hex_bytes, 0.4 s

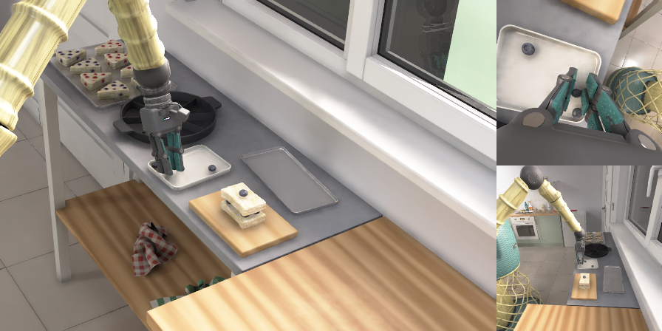R -131 1072 1668, 21 94 -28, -79 -1 -61, 19. Base. Camera 1105, 3 54 84, 100 -5 0

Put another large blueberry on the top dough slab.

8217FD7AE800800800D5B800800800
